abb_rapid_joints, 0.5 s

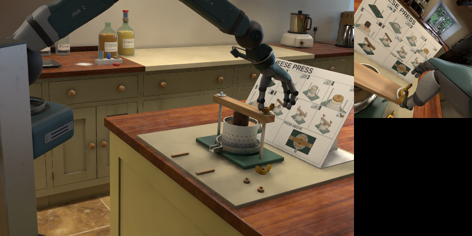R joints 50 45 76 22 0, 519 -533 200, 0 0 -100, 64 -77 0, 74, tips 11 3 124, 21 91 125, 4 92 126. Torso joints 780. Base. Camera -726 -639 530, 91 29 -30, 32 -95 4
MoveAbsJ [50.4,44.8,76.2,21.7,-0.1], vmax, fine, tool0;
g_MoveTo 73.6;
Set_thumb [11.5,2.8,124.0];
Set_index [21.4,91.2,125.1];
Set_middle [4.5,91.5,125.5];
Set_torso [780.5];
Set_base [0.0,0.0,0.0];

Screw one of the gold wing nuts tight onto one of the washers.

MoveAbsJ [48.9,46.5,73.2,23.5,0.1], vmax, fine, tool0;
g_MoveTo 77.4;
Set_thumb [17.1,-0.7,124.1];
Set_index [21.3,91.3,125.9];
Set_base [-0.1,0.0,0.0];
